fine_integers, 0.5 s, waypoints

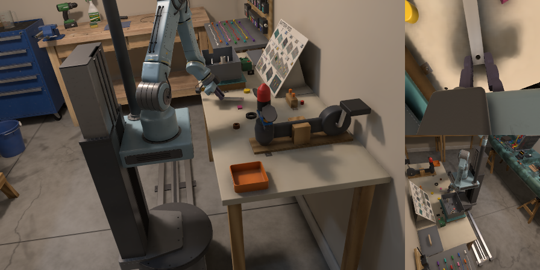R 350 257 852, 55 -18 -81, -31 -95 0, 18. Base. Camera 214 -1201 1539, 1 85 -52, 99 -8 -11
34974,25678,85236,28620,-4565,9233,1843,0,0,0

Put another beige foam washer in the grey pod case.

38115,26513,88935,28960,718,7211,0,-2,9,0
